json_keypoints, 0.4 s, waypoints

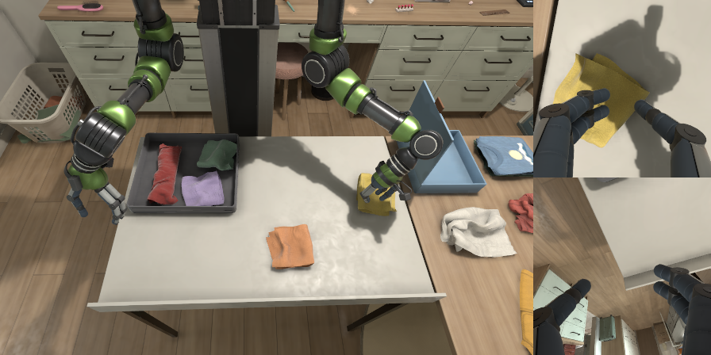R 465 -351 162, 42 0 -91, 20 98 9, 77, tips 0 -48 145, 12 46 146, -12 46 146. L 371 413 63, 0 1 -100, 33 -94 -1, 30, tips 0 24 145, 12 -23 147, -12 -23 147. Base. Camera 828 35 868, -55 5 -83, 4 100 3
{"right": {"points": [414.3, -350.9, 270.5, 455.1, -398.4, 157.2, 474.1, -303.6, 165.9], "thumb": [0.0, -47.8, 145.2], "index": [11.5, 46.4, 146.4], "middle": [-11.5, 46.4, 146.3]}, "left": {"points": [371.8, 412.1, 182.6, 379.8, 389.3, 62.5, 363.2, 436.2, 62.8], "thumb": [0.0, 23.9, 145.4], "index": [11.5, -23.1, 146.6], "middle": [-11.5, -22.9, 146.8]}, "base": [0.0, 0.0, 0.000]}

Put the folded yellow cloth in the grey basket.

{"right": {"points": [414.5, -350.8, 270.5, 455.2, -398.5, 157.1, 474.3, -303.2, 165.9], "thumb": [0.0, -48.1, 145.2], "index": [11.5, 46.8, 146.4], "middle": [-11.5, 46.7, 146.3]}, "left": {"points": [327.6, 410.1, 187.4, 347.1, 394.5, 67.4, 308.3, 425.9, 67.4], "thumb": [0.0, 24.0, 145.2], "index": [11.5, -22.7, 146.5], "middle": [-11.5, -23.4, 146.7]}, "base": [0.0, -0.2, 0.000]}
